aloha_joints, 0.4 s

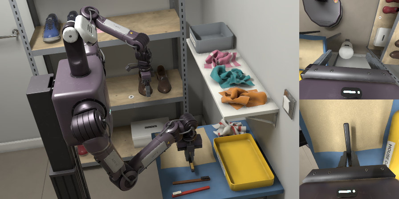R joints 13 -2 -34 94 21 -107 104, 458 -27 46, 0 0 -100, 100 -2 0, 13. L joints 7 114 -21 129 -65 10 125, 320 400 181, 0 0 -100, 0 100 0, 110. Torso joints 763. Base. Camera 240 -1187 1207, 4 82 -57, 99 -12 -9
[0.123, 1.987, -0.365, 2.248, -1.135, 0.182, 2.185, 1.00, 0.229, -0.031, -0.588, 1.641, 0.360, -1.861, 1.823, 0.12, 0.763, 0.000, 0.000, 0.000]

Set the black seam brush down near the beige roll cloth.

[0.129, 1.990, -0.383, 2.239, -1.126, 0.185, 2.172, 1.00, 0.234, -0.033, -0.596, 1.635, 0.360, -1.862, 1.829, 0.09, 0.763, 0.000, 0.022, 0.000]
